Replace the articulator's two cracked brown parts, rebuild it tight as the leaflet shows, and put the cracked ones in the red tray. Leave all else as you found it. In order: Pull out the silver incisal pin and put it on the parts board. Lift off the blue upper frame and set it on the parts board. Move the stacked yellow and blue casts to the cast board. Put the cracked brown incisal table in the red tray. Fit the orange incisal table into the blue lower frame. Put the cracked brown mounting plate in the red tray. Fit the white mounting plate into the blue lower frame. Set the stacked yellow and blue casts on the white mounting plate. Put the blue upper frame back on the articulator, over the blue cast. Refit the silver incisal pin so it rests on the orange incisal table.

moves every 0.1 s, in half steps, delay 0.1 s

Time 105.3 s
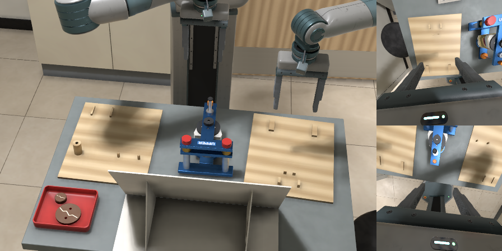C544 R517778607500600501400500509086e437720581 L580790569500600500400500509095e653726612

hold
hold
hold
hold
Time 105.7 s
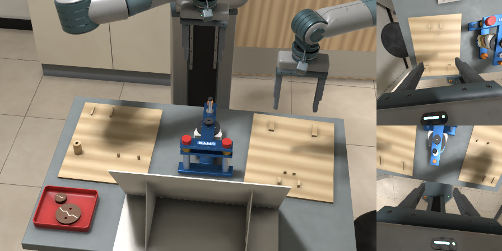C544 R517778607500600501400500509086e437720581 L580790569500600500400500509095e653726612

done
